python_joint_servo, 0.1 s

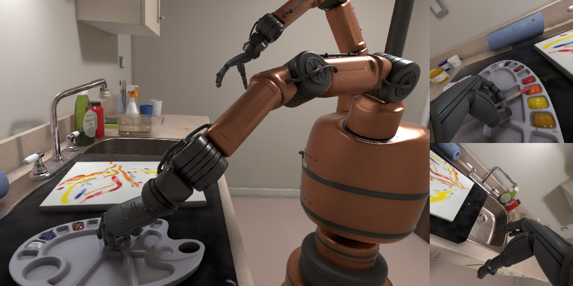R joints -47 36 -9 104 -61 37 83, 471 89 279, 0 0 -100, 100 0 0, 81, tips 13 -10 103, 18 89 104, 3 90 105, -11 90 102. L joints 41 74 -43 39 -92 -38 133, 528 659 25, 31 -28 -91, -68 -73 -1, 0, tips 15 -29 90, 16 -44 92, 6 -37 56, -8 -35 50. Torso joints 264. Camera 259 1031 334, 26 -93 -26, -96 -28 6
right.servo_j([-0.812, 0.629, -0.155, 1.821, -1.064, 0.641, 1.449])
right.gripper.move(0.081)
right.move_thumb(0.013, -0.010, 0.103)
right.move_index(0.018, 0.089, 0.104)
right.move_middle(0.003, 0.090, 0.105)
right.move_ring(-0.011, 0.090, 0.102)
left.servo_j([0.716, 1.296, -0.758, 0.680, -1.605, -0.657, 2.326])
left.gripper.move(0.000)
left.move_thumb(0.015, -0.029, 0.090)
left.move_index(0.016, -0.044, 0.092)
left.move_middle(0.006, -0.037, 0.056)
left.move_ring(-0.008, -0.035, 0.050)
torso.move(0.264)

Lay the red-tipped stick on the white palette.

left.gripper.move(0.007)
left.move_thumb(0.015, -0.024, 0.090)
left.move_index(0.015, -0.052, 0.092)
left.move_middle(0.006, -0.037, 0.057)
